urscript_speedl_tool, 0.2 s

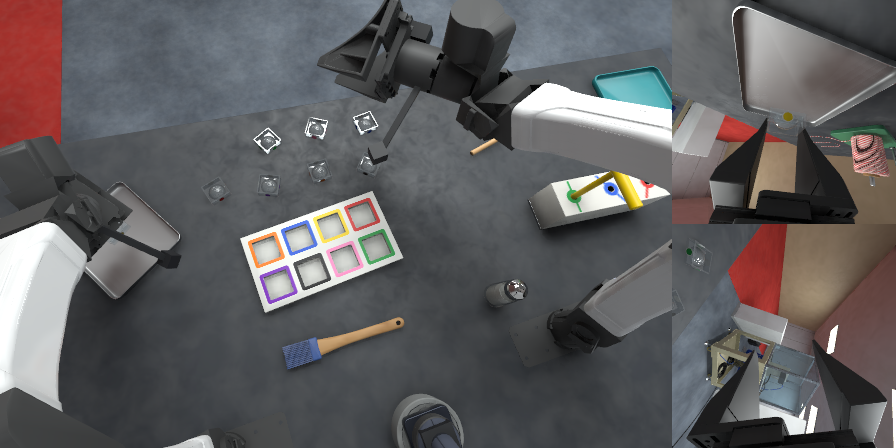R 16 438 379, -86 17 48, -36 -87 -34, 70. L -350 583 182, -49 80 36, -56 3 -83, 39. Camera 644, 4 95 31, 100 -4 0

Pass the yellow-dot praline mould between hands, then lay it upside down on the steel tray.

speedl(in_tool([0.000, 0.000, 0.000, 0.00, 0.00, 0.00]), a=5) # right
rq_move(17) # right
speedl(in_tool([0.048, 0.006, 0.062, -0.02, 0.05, 0.14]), a=5) # left
rq_move(132) # left
